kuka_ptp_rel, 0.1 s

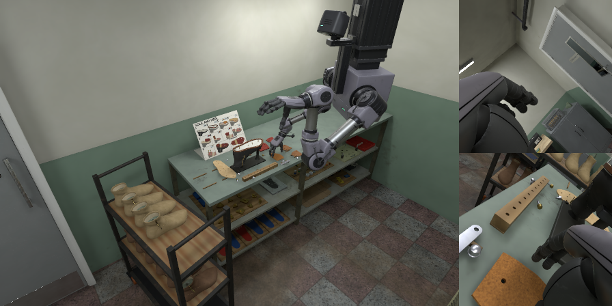R joints -15 37 70 86 -40 -75, 288 -476 38, 0 2 -100, 85 53 1, 90, tips 15 -6 125, 25 99 126, 5 99 125, -11 40 66, -27 38 60. L joints 44 12 138 1 -105 0, 514 339 734, 63 20 -75, -77 -1 -64, 96, tips 15 12 123, 26 -105 124, 5 -106 125, -16 -106 122, -40 -102 103. Torso joints 718. Base. Camera 722 1354 1232, -3 -84 -54, -100 6 -3

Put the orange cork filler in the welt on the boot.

R: PTP_REL {A1 0.78, A2 -0.69, A3 -1.40, A4 -0.18, A5 -0.17, A6 -1.07}
R: GRIP(94.2)
L: PTP_REL {A1 -0.04, A2 0.11, A3 0.04, A4 0.09, A5 -0.02, A6 0.07}
